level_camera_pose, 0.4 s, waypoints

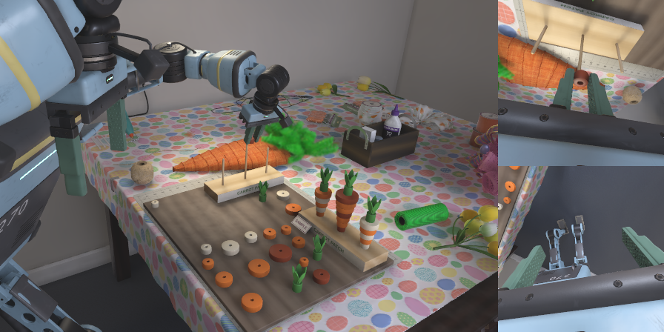R -174 249 478, 0 100 0, -12 0 -99, 110. L 33 511 1168, -22 93 30, -83 -1 -56, 21. Base. Camera 704, 2 46 89, 100 -5 0
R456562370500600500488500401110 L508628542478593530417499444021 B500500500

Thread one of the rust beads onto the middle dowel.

L506629546478593530417499444011
